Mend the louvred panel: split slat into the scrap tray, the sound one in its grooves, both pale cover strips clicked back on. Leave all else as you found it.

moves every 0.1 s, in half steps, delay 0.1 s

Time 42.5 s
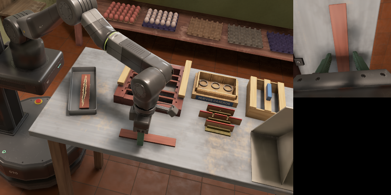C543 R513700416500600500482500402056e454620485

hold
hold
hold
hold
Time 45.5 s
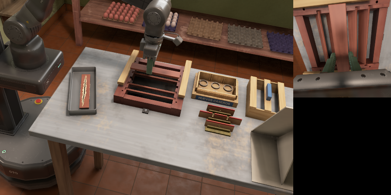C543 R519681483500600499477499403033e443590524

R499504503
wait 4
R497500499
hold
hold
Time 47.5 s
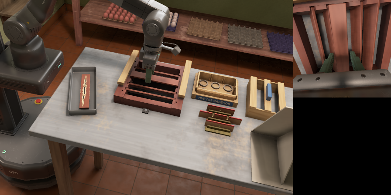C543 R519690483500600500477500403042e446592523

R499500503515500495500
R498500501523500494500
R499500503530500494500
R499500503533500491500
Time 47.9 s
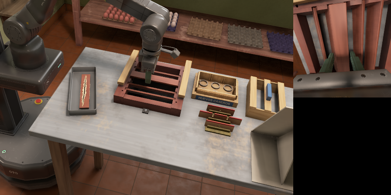C543 R519691484504598517477518404042e446593518

R499500503533500491500
R499498504531500492500
R499498504532500494500
R499498504533500493500
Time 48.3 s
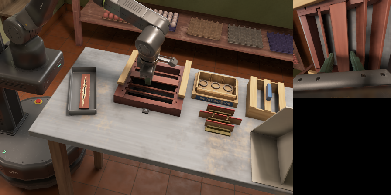C543 R519691484510591541479542412042e446596510

R499498504533500491500
R500496506531500492500
R500494506531500492500
R499498504529500492500
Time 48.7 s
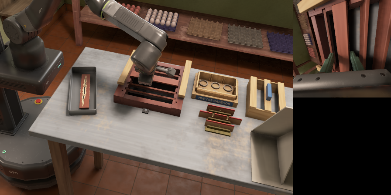C543 R520690485515575564482566427042e448601503

R499496504523500494500
R498490507
R497484505504500499500
R498482507
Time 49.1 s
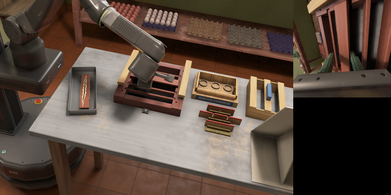C543 R520689486517569570484572432042e448603500

R499484504
R501490504
hold
hold
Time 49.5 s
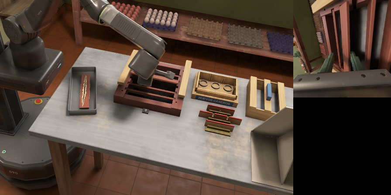C543 R520687486517569570484572433042e447602500

R498498501500500500460
R498498501500500500460
R499498503500500500460
hold
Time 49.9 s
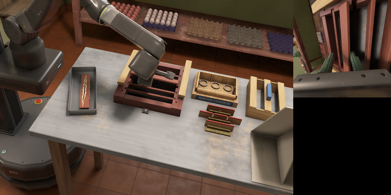C543 R520687486517569570484572433025e447602500

R499498503500500500464
hold
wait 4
R497498503
hold
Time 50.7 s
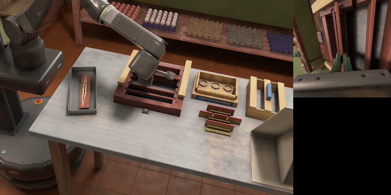C543 R520687486517569570484572433005e447602500

R499498503
hold
hold
R497486492491502499500
R495476479485504499500
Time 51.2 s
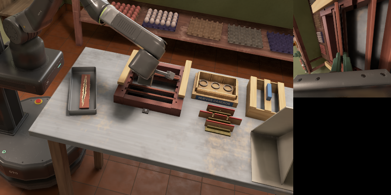C543 R520686486517571568484571431005e447601501

R490482459480506498500
R490494444478506497500
R491504454482504498500
R494508477487504498500
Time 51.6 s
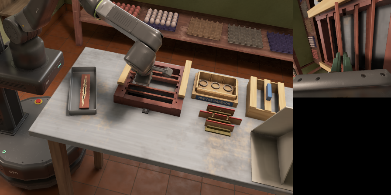C543 R518684475521580557482560422005e443598501

R499512496
R499514509
R495510510
R494504506
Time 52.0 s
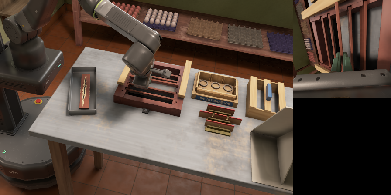C543 R518687476522581554481558421005e443598501

R494502506499496504500
R496506508501494508500
R499508509503494509500
R501512510503494508500
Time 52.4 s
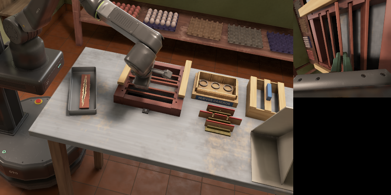C543 R518688477517581556481558421005e445600501

R503516514500496506500
R503518516
R503518516
R503518514
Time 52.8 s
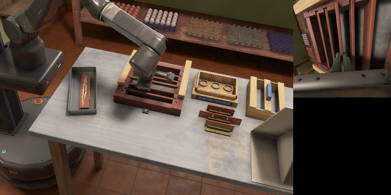C543 R519692480513582556481558421005e448601502

R503516514
R500514513
R501508508
hold
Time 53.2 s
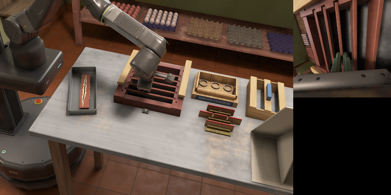C543 R519695481513582556481558421005e449602502

R499504504
R499504504500500500500
R499504504500500500510
R499504504500500500508
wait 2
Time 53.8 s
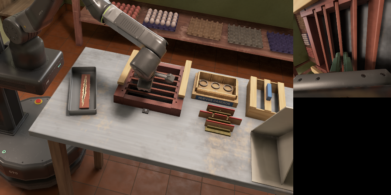C543 R519696482513581557481558421015e449602502

R497494499
R497482491
R494466481
R492456475497494499500
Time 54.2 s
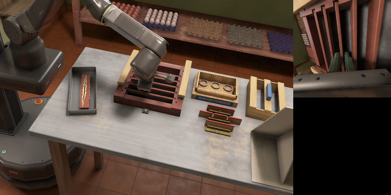C543 R519693480513581557481558421013e448602502

R492452475494486496500
R497458484492476494500
R502466493487470494533
R511476502487468492500
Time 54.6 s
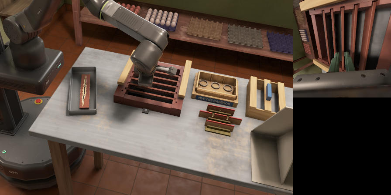C543 R518683475507585553497553415013e447601502

R520482508487466492500
R525488511487468494500
R530488513487468492500
R530488513487468492500
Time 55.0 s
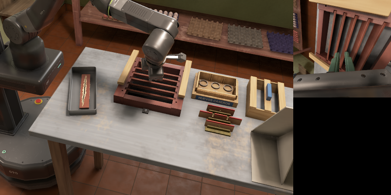C543 R523680477501589546519545413013e452603506

R530488513487468492500
R529490511489468491500
R527488512489468491500
R527488512487466492500
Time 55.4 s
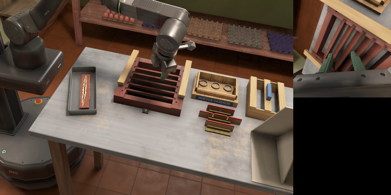C543 R531678479496593536546534418046e457606509

R529488511487468492500
R529490511487468494500
R528488509487468494500
R529488511487468492500
